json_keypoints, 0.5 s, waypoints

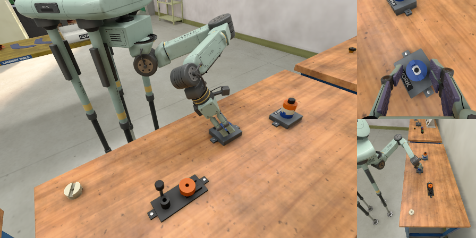R 645 -189 53, 50 23 -83, 42 -91 0, 59. Camera 723 -723 519, -34 69 -63, 92 39 -7
{"arm": {"points": [585.5, -217.2, 152.8, 628.9, -153.6, 52.7, 662.1, -225.1, 52.7]}}

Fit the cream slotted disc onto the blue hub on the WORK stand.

{"arm": {"points": [583.2, -217.3, 174.5, 626.2, -150.0, 74.3, 661.6, -232.8, 74.3]}}
